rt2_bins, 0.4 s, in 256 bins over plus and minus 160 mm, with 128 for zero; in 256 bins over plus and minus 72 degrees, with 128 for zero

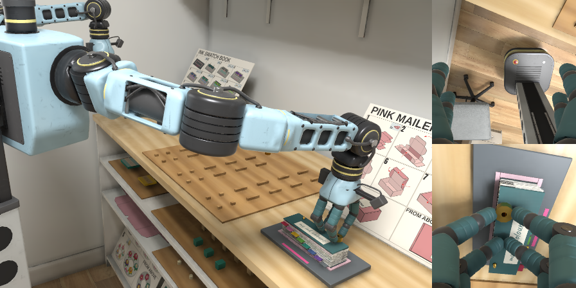R 337 -631 68, 1 8 -100, -98 19 1, 14, tips 18 -15 131, 19 15 131, -19 7 128, -19 -8 128. L 415 222 237, 0 0 -100, 0 -100 0, 112, tips 19 66 131, 19 -66 131, -19 -66 131, -19 66 131. Base. Camera -401 -877 538, 74 56 -36, 62 -79 4

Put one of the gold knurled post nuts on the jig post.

0 128 128 128 128 128 128 205 128 119 130 129 141 131 128 134 129 128 122 129 128 128 128 128 128 128 0 128 128 128 128 128 128 128 128 128 128 128 128 128 128 128
